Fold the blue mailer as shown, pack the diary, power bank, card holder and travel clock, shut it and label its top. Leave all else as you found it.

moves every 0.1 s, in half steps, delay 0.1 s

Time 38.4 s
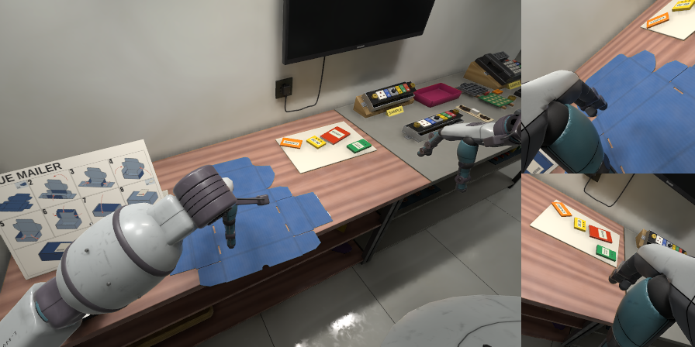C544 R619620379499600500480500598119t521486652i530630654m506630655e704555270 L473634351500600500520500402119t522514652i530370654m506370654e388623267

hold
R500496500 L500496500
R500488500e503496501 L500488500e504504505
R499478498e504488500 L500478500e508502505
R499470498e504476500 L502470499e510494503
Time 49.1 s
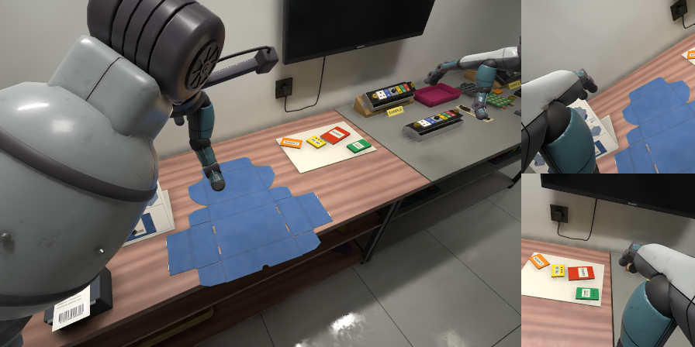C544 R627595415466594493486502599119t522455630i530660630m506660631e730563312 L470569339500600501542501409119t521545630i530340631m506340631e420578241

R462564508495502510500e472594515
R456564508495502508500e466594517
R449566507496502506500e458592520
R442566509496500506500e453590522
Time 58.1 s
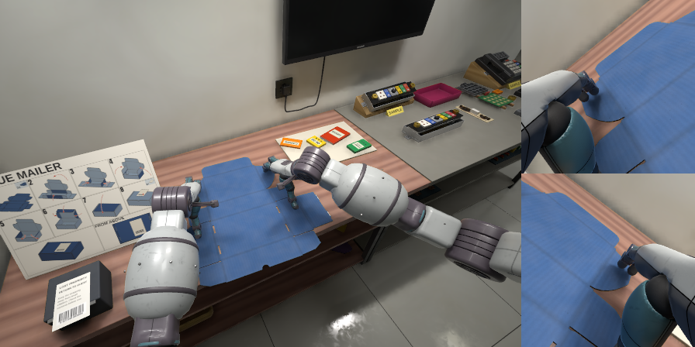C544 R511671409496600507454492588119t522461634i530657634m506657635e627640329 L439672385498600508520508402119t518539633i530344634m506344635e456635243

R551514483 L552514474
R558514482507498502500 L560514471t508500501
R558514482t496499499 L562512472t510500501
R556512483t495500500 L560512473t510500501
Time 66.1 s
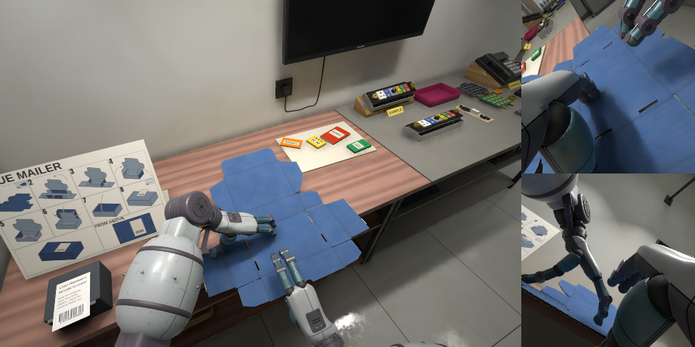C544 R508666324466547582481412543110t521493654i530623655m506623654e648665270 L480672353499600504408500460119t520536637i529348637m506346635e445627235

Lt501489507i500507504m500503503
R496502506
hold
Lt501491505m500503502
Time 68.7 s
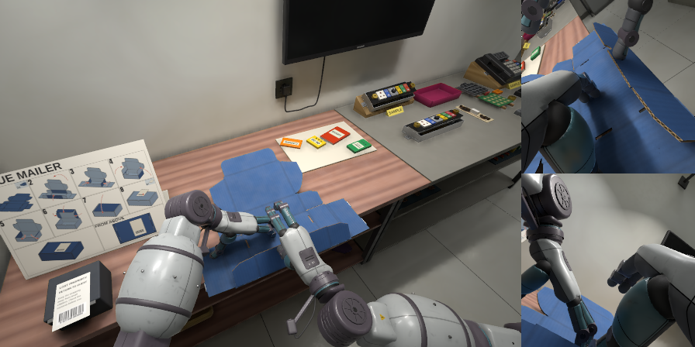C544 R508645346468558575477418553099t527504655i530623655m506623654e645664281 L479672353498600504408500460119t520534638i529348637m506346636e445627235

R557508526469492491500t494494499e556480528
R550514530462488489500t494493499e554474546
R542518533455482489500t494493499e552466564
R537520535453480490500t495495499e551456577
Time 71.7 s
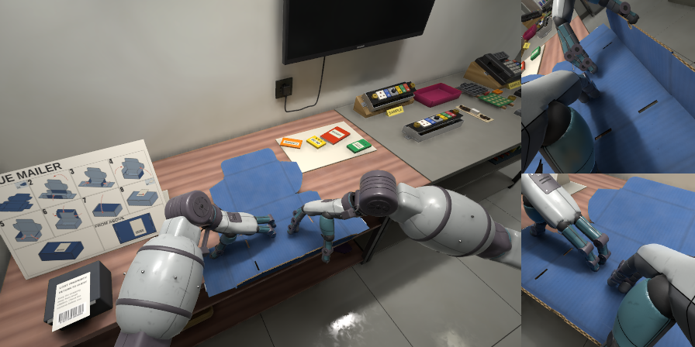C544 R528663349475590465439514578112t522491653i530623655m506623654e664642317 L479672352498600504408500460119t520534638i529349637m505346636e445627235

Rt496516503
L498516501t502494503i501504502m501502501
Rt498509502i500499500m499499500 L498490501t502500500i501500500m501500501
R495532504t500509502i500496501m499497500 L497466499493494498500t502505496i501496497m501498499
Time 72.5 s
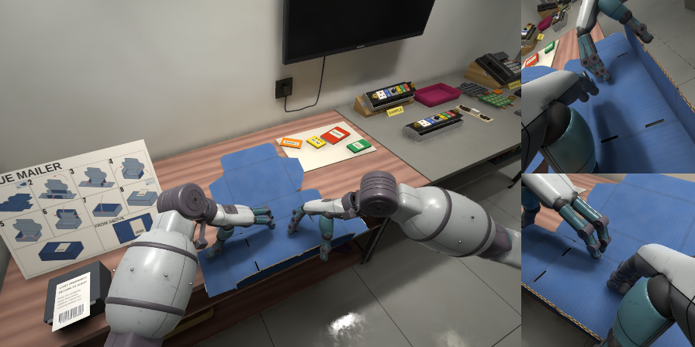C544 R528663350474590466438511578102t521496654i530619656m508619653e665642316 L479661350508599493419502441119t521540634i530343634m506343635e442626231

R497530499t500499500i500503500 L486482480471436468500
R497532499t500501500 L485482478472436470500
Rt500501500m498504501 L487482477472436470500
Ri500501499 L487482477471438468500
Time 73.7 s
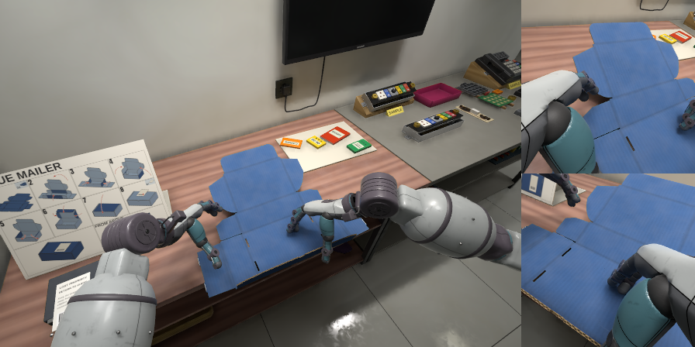C544 R528664350473591467439511578113t523487652i530624655m508619653e665642316 L461652352563577498520482404119t521541632i530343634m506343634e441627218

L448544584
L465550577
L475544563
L492530546501506502500
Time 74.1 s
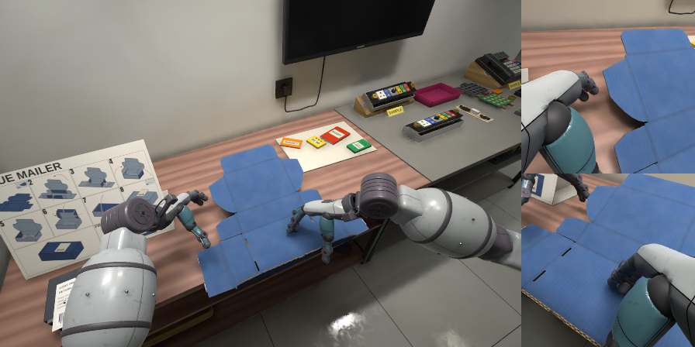C544 R528664350473591467439511578114t523487652i530624655m508619653e665642316 L452658366563578502525482405119t521541632i530343634m506343634e444627230

L512518532501516497500
L526508522502524495500
L528502517502526495500
L520498514500522496500
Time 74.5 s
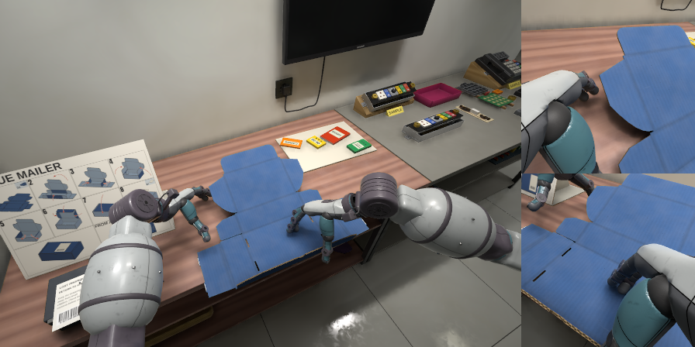C544 R528664350473591467439511578114t523487652i530624655m508619653e665642316 L454662373564576494512483402119t521541632i530343634m506343634e447627242

L507500508
Li501501500
hold
L503504503i502501500
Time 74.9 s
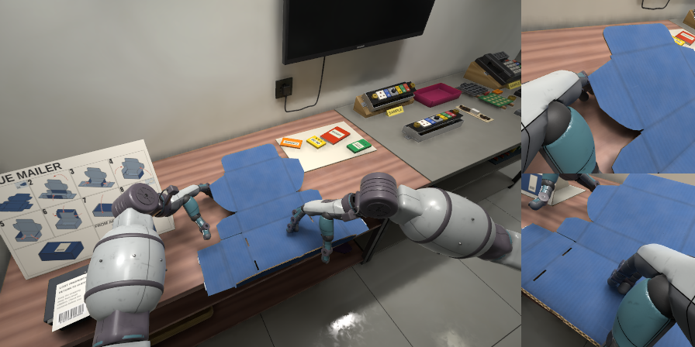C544 R528664350473591467439511579114t524487652i530624655m508619653e665643316 L456661374565575491505483402119t521541632i529343633m506343634e448626245

L520494501500496496500i502501500
L548476497501488485500
L566456488499484481500
L568436476500488489500i503502502
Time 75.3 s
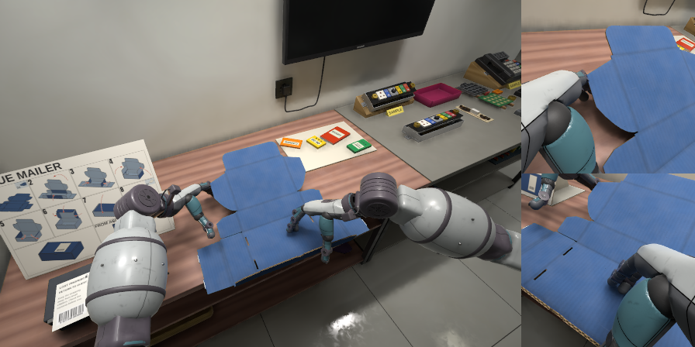C544 R527664350473591467439511579115t525487652i530624655m507620653e665643316 L461657373571570497512483402119t521541632i528341631m506343634e448629239

L568430464499494498500i504504504
L563432452498494501500i504505505
L555436443497494499500
L552440433497494499500i503506505
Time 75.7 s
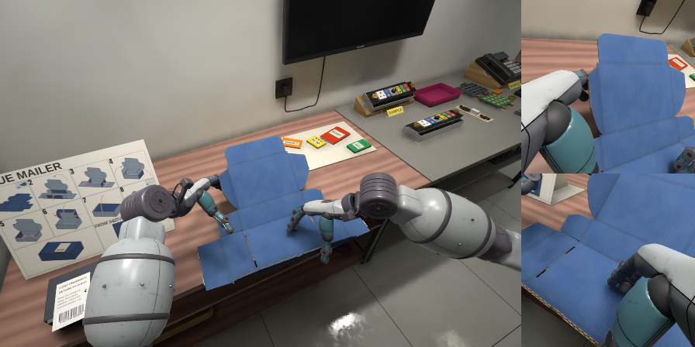C544 R527664350473591467440511579115t526487652i530624655m507621653e665643316 L474641365572569505522484404119t521541632i529340631m506343634e446630226

L553450426497496499500i504507505
L555462419499496498500i504507505
L557476414499496496500i504508505
L558490410499496496500i505508505
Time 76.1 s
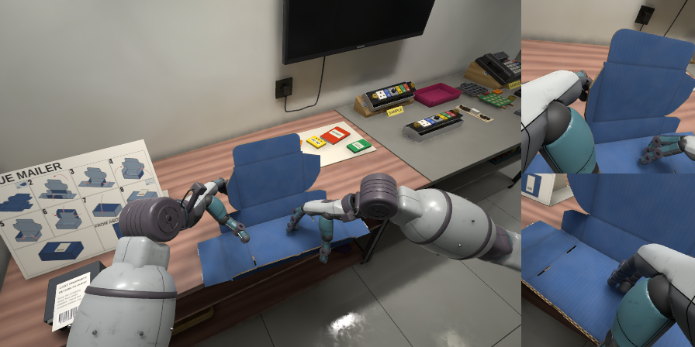C544 R527664351473591469440509580112t526489653i530624655m507621652e665643315 L483630349571569511530484406119t521541632i528341632m506343634e443630209

L558502410499496498500i505508505
L558508410499496498500i506508505
L543516443497498499500i506508506
L512528508495502498500
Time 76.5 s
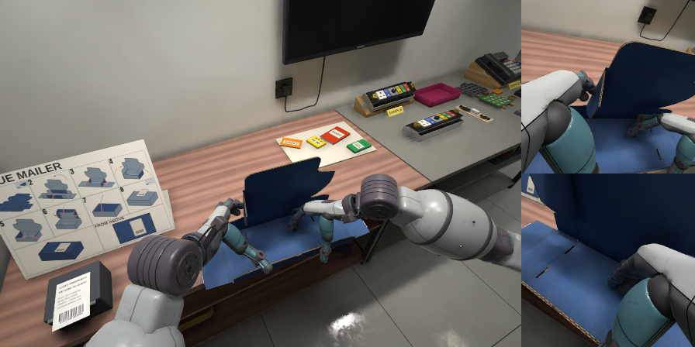C544 R527664350472591469440509579111t524490653i530624655m508619652e666643315 L492630332571569517538484409119t521541632i528342632m506343634e444630193

L490538557493506498500i507509506
R498532501m499502502 L483546575491508499500i507510506
L487558567487508499500i505511506
L490572553482510498500i503511507
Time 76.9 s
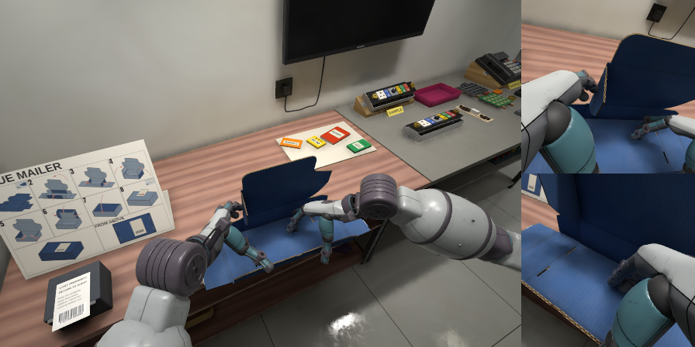C544 R527664350474591467440511579115t526487652i530624655m507621653e665643315 L489636340570569518541481411119t521541632i533341632m506343634e446633201

L492584535479510501500i501511507
R498532501493498498500 L493588515478512504500i500511507
L489572500481512505500i499511506
L481542488
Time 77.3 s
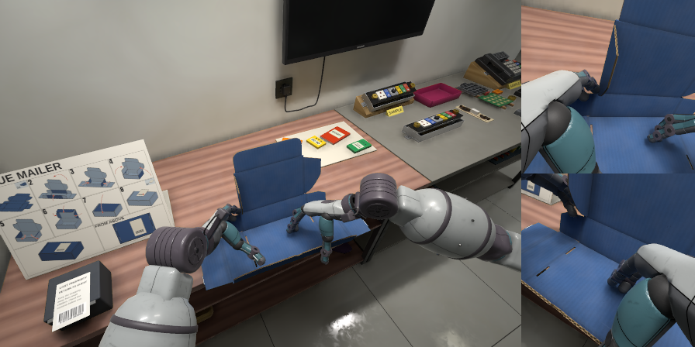C544 R527664350474591467440511579115t526487652i530624655m507621653e665643315 L486650345569572509540473412119t521541632i534344634m506343634e447634206

R499532498 L468516484494506502500i498499499
L461506481i497492495
L469506486496502501500i497491495
L485504495
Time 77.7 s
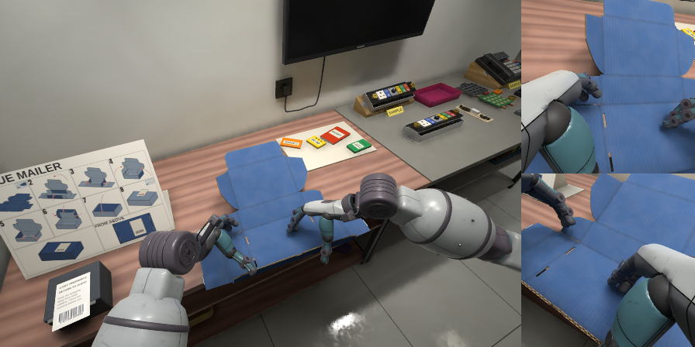C544 R528664350473591467440511579115t526487652i530624655m507621653e665643315 L480655341568573503537470412119t521541632i532349637m506343634e444631204

hold
L500502504500500500500
hold
L489504511502500499500
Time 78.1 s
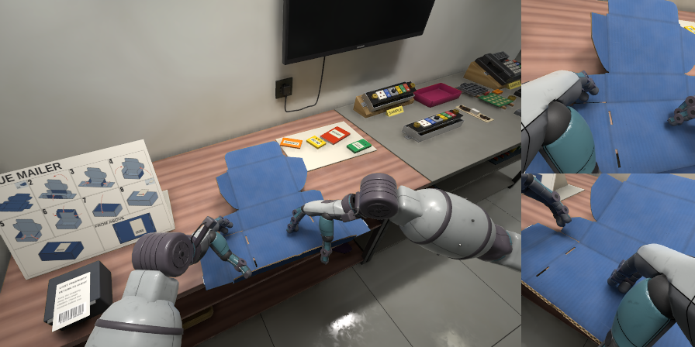C544 R528664350473591467440511579115t526487652i530624655m507621653e665643315 L479655340567574502536469412119t521541632i530344634m506343634e444630204

L472502523504502500500
L455500539508504499500
L441500552512506498500
L441506565512506498500
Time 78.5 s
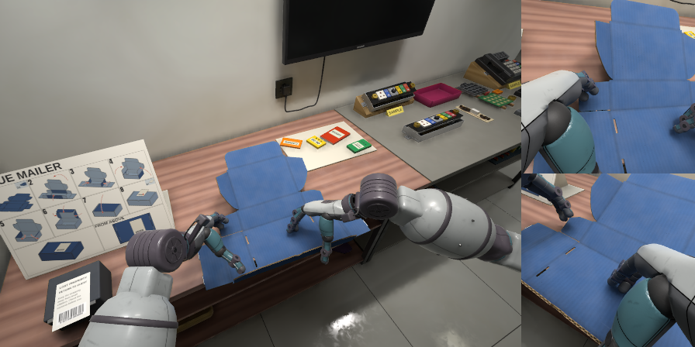C544 R528664350473591467440511579115t526487652i530624655m507621653e665643315 L473655344568574504535472410119t521541632i530344634m506343634e443630206

L450516577511504496500
L460522581511504494500
L468522585511506494500
L477520586507508491500
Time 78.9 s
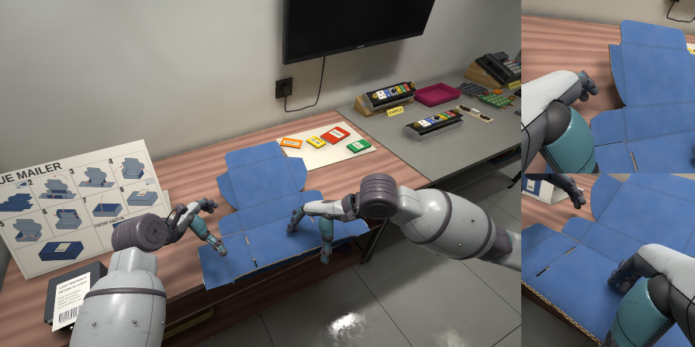C544 R528664350473591467440511579115t526487652i530624655m507621653e665643315 L463656359571571507530479407119t521541632i530344634m506343634e445632219

L488518582503512486500
L503508570497520482500
L520492552491528476500
L527482537486528475500
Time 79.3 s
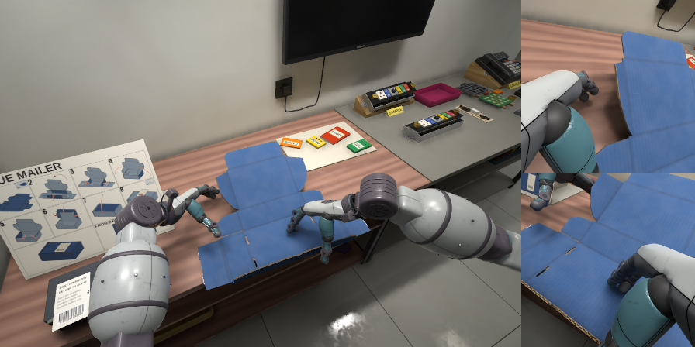C544 R527664350474591468440511579115t526487652i530624655m507621653e665643315 L461659375578562500517479404119t521541632i530344634m506343634e450631241

L524482525487522482500
L519472512487520488500
L517450500488520490500
L514434486488518492500
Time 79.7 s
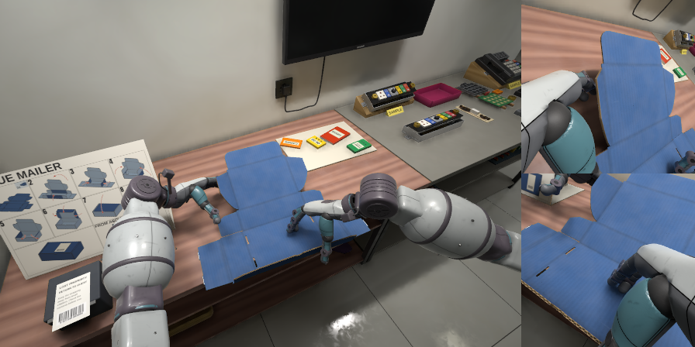C544 R527664350473591467440511579115t526487652i530624655m507621653e665643315 L467651379585547478493468405119t521541632i530344634m506343634e453622261

L512432476490514497500
L516436462494510502500
L520442452502508506500i503499499
L526454443508502510500e469512430
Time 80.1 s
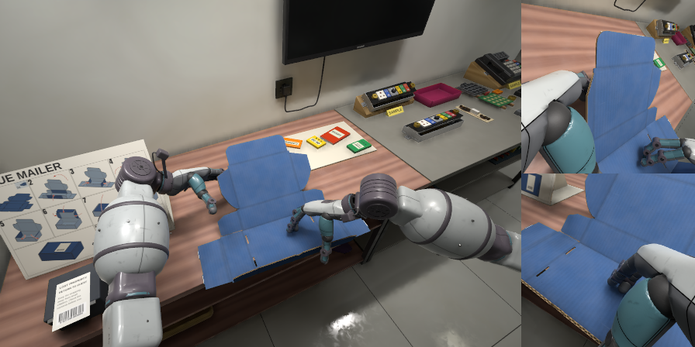C544 R527664350473591468440510579114t526488652i530624655m507621653e665643315 L470636372583545468485463408119t521541632i528344634m506343634e449621256

L530464437509494514500
L535472433511488513500i503499500
L538480430513486512500
L540490429516486513500i502500501
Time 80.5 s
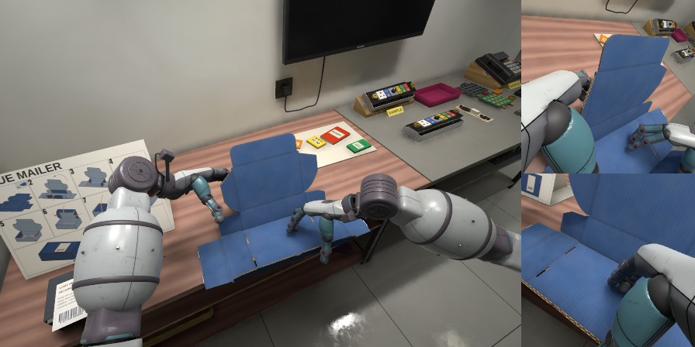C544 R527664350473591468440510579114t526488652i530624655m507621653e665643315 L476629360580555475493468405119t521541632i530343633m506343634e444624241

L539496428518486514500i501501501
L541504427517484511500i501502501
L541510429508482505500
L542514431503480503500i501502501
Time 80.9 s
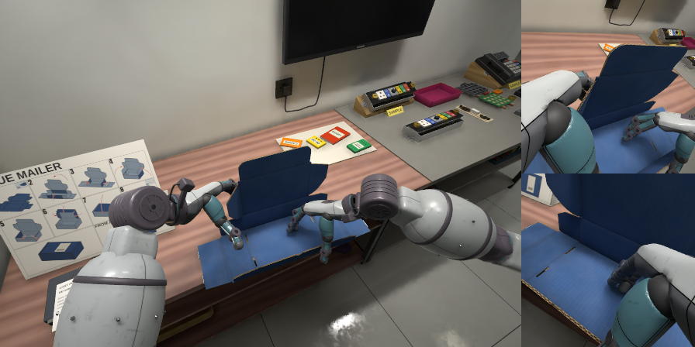C544 R527664350473591468440510579113t526489652i530624655m508621653e666643315 L485628345575566492508480402119t521541632i530342633m506343634e441628216

L540514431501478504500m500501501
L526520462499482503500i499500500
L501530519498488501500
L483540562494492500500
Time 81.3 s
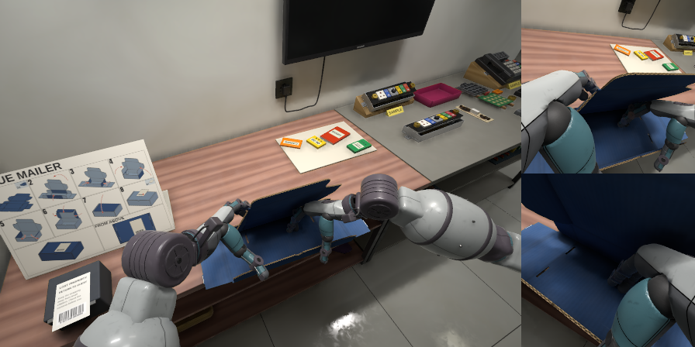C544 R528664350473591468440510579113t526489653i530624655m507622653e665643315 L493631332572569506525483405119t521541632i531344634m506341634e443630199

L475544576491492499500m500502501
R498534501 L479552568489492500500m499502501
L481564552486492503500
R499532498 L483574534482496505500i499500500
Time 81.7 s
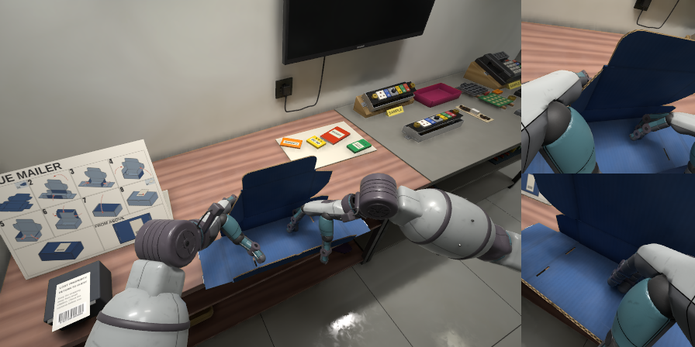C544 R527664350473591468440511579114t526488652i530624655m507621653e665643315 L489639345572569507529478407119t521541632i531343634m506343634e445632208

L480580516484500508500m500499500
L475566501488502509500
L469546486489500506500
L463514482m498501500
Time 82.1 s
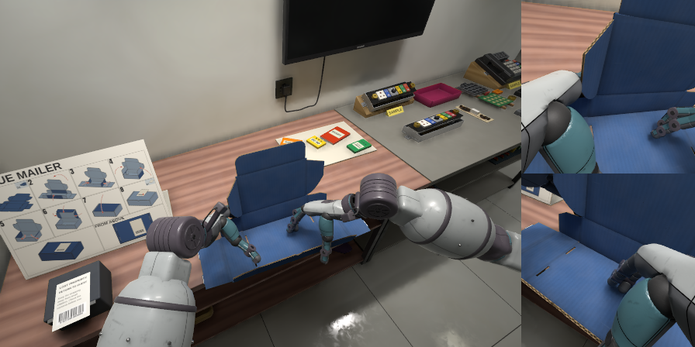C544 R527664350473591468440511579114t526488652i530624655m507621653e665643315 L485654348569573500531471410119t521541632i530343633m507342634e446633213

L459506481496500501500m498501500
L467504487m499500500
L481502496
Li499501501m501500500
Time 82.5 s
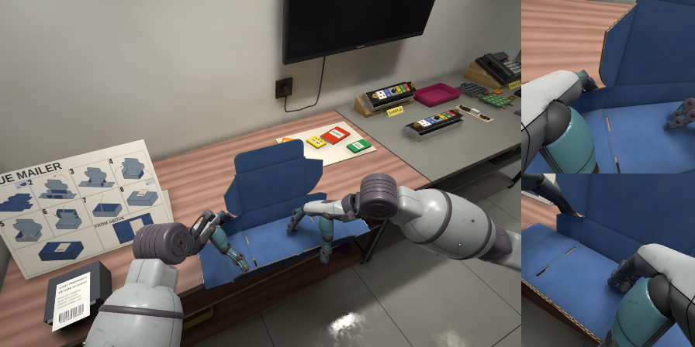C544 R527664350473591468440510579114t526488652i530624655m507621653e665643315 L478655344568574498531469410119t521541632i531342633m505343634e444631209

hold
Li498502501
L493506494500500504500
L487514482500502511500
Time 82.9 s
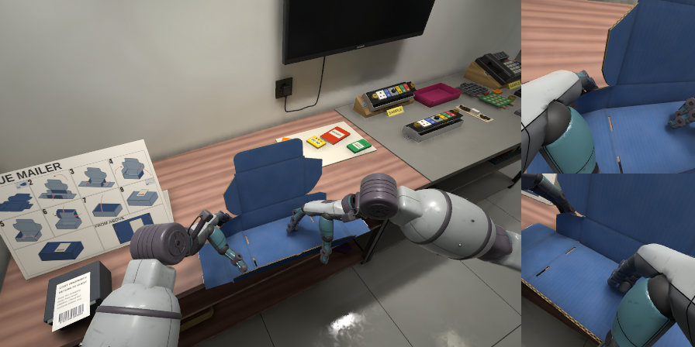C544 R527664350473591468440510579114t526488652i530624655m507621653e665643315 L477655344568574498531469410119t521541632i531342633m506343635e444631209

L492516473498504518500
L511514472496506523500
L532508482493508526500
L545504500491508527500i498503501
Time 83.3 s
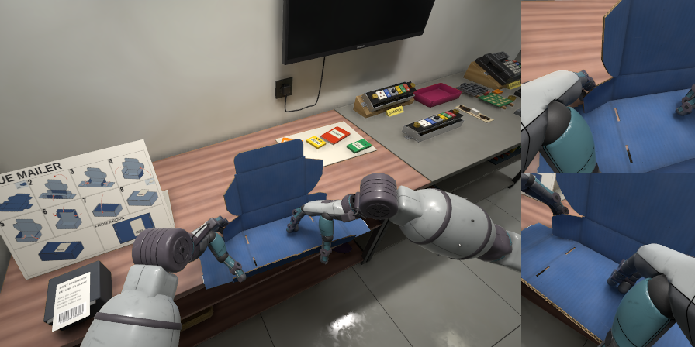C544 R527664350473591468440511579114t526488652i530624655m507621653e665643315 L477657338556583495532473409119t521541632i530342633m506343635e441628206

L549500516488508526500
L549500526490508523500i500503502
L546502532489508521500i501502502
L546504532489508517500
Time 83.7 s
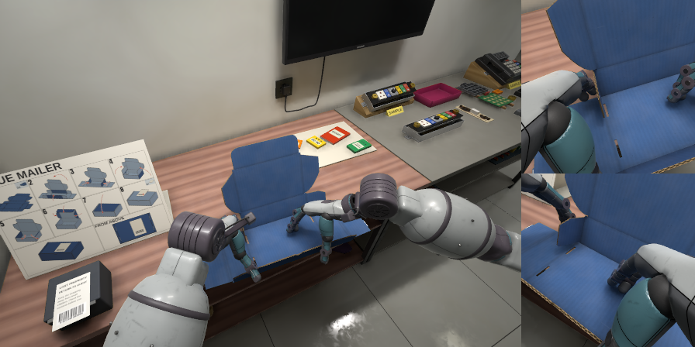C544 R527664350473591468440511579114t526488652i530624655m507621653e665643315 L486657340539591488533474409119t521541632i527344633m506343635e443629218

L544502532492508512500i503501501
L542504531493506509500
L520490520496504506500i503499500
L483460500499500503500
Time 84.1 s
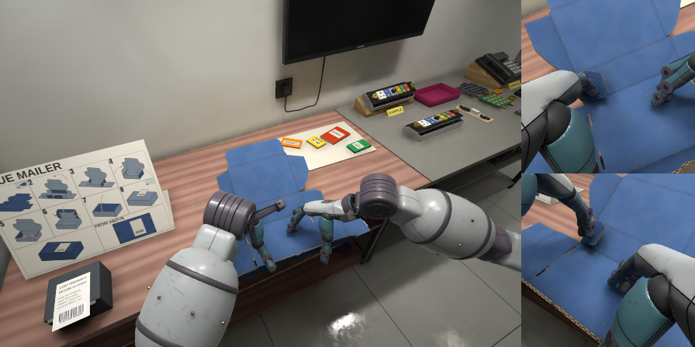C544 R527664350473591468440511579114t526488652i530624655m507621653e665643315 L494658345531593482532472410119t521541632i529345635m506343635e446631228

L453452484509496501500t500497503i501501502m500503503
L445468480525492499500t500494504i499503501m500502501
L446492476533488498500t500488508i499507504m500505502
L441500473535486497500t501480511i499513506m500508502
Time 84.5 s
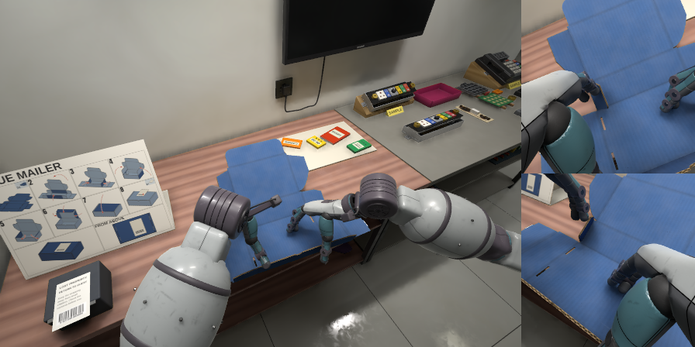C544 R527664350473591467440511579114t526488652i530624655m507621653e665643315 L488649343530595490535480409119t521539634i530346636m506345636e442628222

L434506472537486497500t501482510i499512506m500507503
L428510469538486498500t500506499i500496499m500499502
L443514473537490501500t500510497i500494500m500499504
L471520481534496506500i501495500m500500503
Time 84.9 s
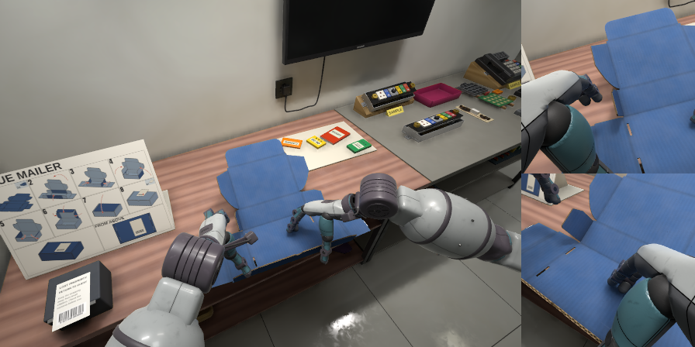C544 R527664350473591467440511579114t526488652i530624655m507621653e665643315 L474649338530594519544504410119t522522645i529357641m506351639e440626196

L494526489533500509500t500499500i501503503m500506505
L503526492534500511500t500499500i500506504m500506504
L501520502528500511500t500496502i500505504m500505504
L498514522517500506500t500496503i500504504m500504504
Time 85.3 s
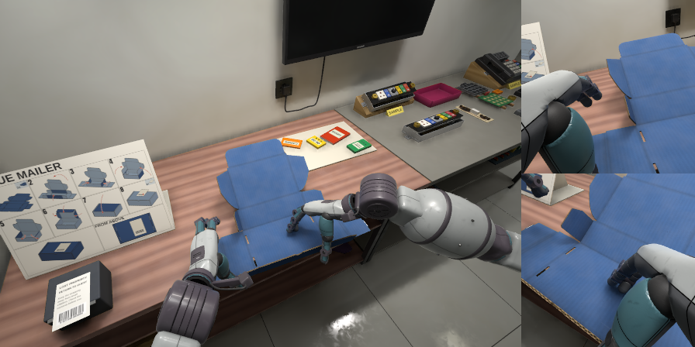C544 R527664350473591467440511579114t526488652i530624655m507621653e665643315 L471653335523587544544531416119t522530642i530354643m506354644e449630177

L497506544508498505500t500492505i500504503m500504503
L502500555505498509500t500492506i500506504m500505504
L510498554502496512500t500496503i500506504m500506504
L521500550499494513500t500506495i500505503m500505503e529540560
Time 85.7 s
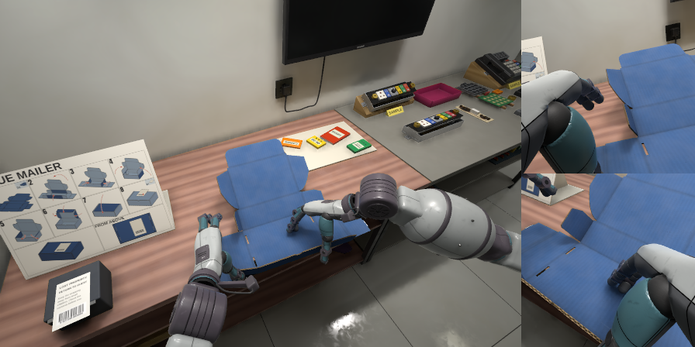C544 R527664350473591468440511579114t526488652i530624655m507621653e665643315 L470653344517585550542540418119t521524647i530360647m506359649e454637185

L534502545496492512500t500507494i500506503m500506503e535542559
L546502538494494513500i500506503m500506503e543542556
L556502528493494511500e548542552
L561504520491494510500i500504502m500505502e547538551
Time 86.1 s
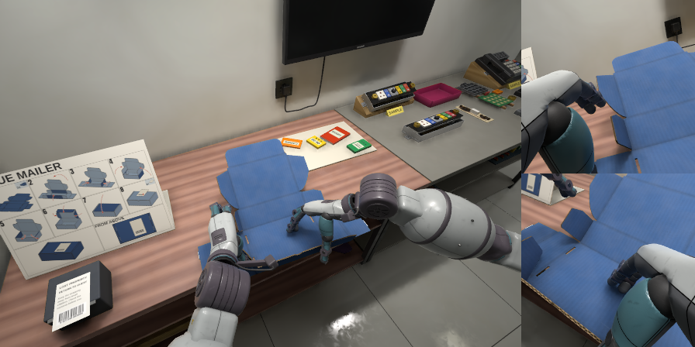C544 R527664350473591468440511579114t526488652i530624655m507621653e665643315 L476652351508587548542541419119t518527643i530366651m506366652e459643195

L558504512489494506500t503503499i500504502m500504501e541530546
L552500506489496500500
L526492501t502495503i500503501m500501500
L492472501501500497500t501483507i500511503m500506501
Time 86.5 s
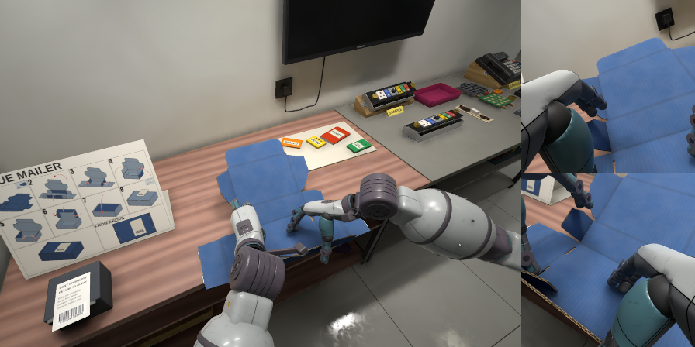C544 R527664350473591468440511579114t526488652i530624655m507621653e665643315 L489652353503591542543536417119t521529642i530371654m506371654e467650205

L466462496507502497500t501471509i500519504m500511502
L456466487509504495500t501468507i499523504m500514501
L454470479509504495500t501475504i499518503
L453470477511504494500t501481503i500508502m500504500
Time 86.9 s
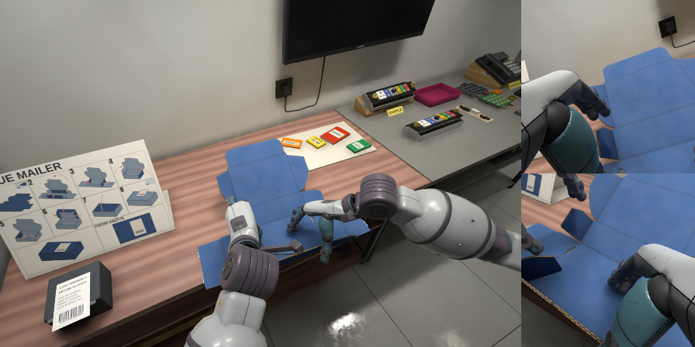C544 R527664350473591468440511579114t526488652i530624655m507621653e665643315 L483644351506589546542539418090t522498652i529392658m506383655e460645199

L463478482509504495500t500512500i501484497m500497499
Lt500516500i501481496m500492499
L494502502500500500500t499520499i501481496m500489499
L500504504t500512499i500488498m500490500
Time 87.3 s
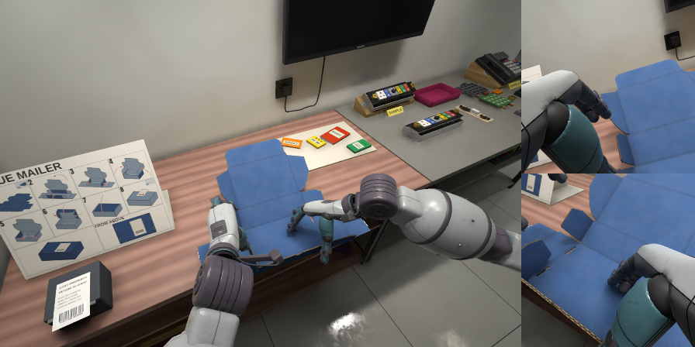C544 R527664350473591468440511579114t526488652i530624655m507621653e665643315 L477640348509586550542542420097t522500654i530384657m506382655e457641194

hold
hold
L485508482505508496500e473472457
L470512460512518493500
